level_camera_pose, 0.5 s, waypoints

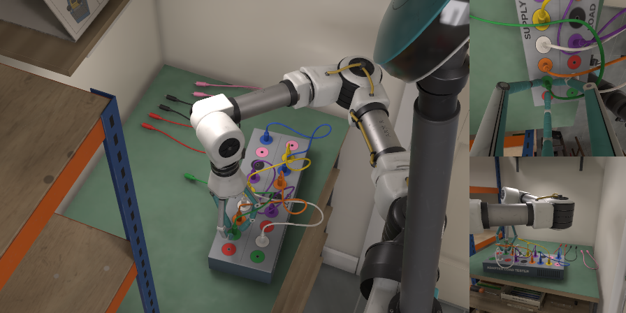R -12 1401 873, 8 99 -12, 63 -14 -77, 25, tips 0 -19 200, 16 9 199, -16 9 200. Base. Camera 1486, -1 79 61, 100 1 0
R497850468508599488563486423025t500500500i500500500m500500500 B500500500

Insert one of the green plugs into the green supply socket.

R497846468500600500563500423025t500501500
